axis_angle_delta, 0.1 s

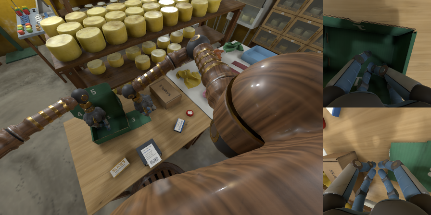R 549 -226 47, -3 -38 -92, 79 56 -26, 15, tips 0 -18 179, 18 0 179, 0 17 179, -18 0 179. L 595 129 37, -25 4 -97, -70 68 21, 0, tips 0 -24 162, 32 -5 189, -3 -29 188, -36 -2 189. Base. Camera 94 -39 814, 46 -29 -84, -53 -85 0

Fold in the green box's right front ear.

right position: 0.1 -0.2 -0.1; rotation: -0.87 -0.01 0.49 0.8; gripper: 1.6; thumb: 0.0 0.0 0.1; index: 0.0 0.0 0.0; middle: 0.0 0.0 0.0; ring: 0.0 0.0 0.0
left position: -0.2 0.3 -1.2; rotation: -0.25 0.97 0.00 2.6; thumb: 0.0 -0.1 -0.2; index: 0.0 0.0 0.0; middle: 0.3 -0.1 0.0; ring: -1.4 -0.4 0.1
base: 0.0 0.0 0.0
